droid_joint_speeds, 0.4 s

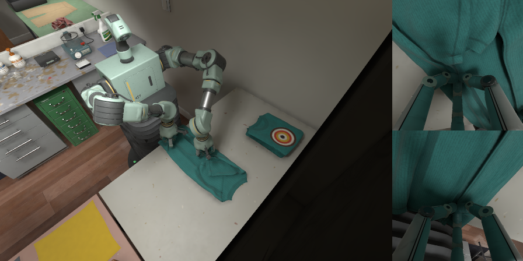R joints 119 9 -126 125 -97 64 -5, 352 -52 17, 0 -9 -100, 0 -100 9, 1, tips 0 -9 144, 7 4 143, -8 3 143. L joints 112 5 -129 84 -85 76 -46, 524 40 18, -1 10 -99, 1 -99 -10, 0, tips 0 10 144, 5 -4 142, -5 -3 142. Torso joints 245. Base. Camera 933 -335 901, -48 39 -78, 68 73 -6

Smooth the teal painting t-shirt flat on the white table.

[-0.02, 0.06, 0.01, 0.03, -0.04, -0.06, 0.03, 0.82, 0.000, 0.000, 0.000, 0.000, 0.000, 0.000, 0.000, 0.000, 0.000, -0.02, 0.05, 0.04, 0.02, 0.01, -0.06, 0.01, 0.81, 0.000, -0.003, -0.001, 0.000, 0.000, 0.000, 0.000, 0.000, 0.000, 0.000, 0.000, 0.000, 0.000]
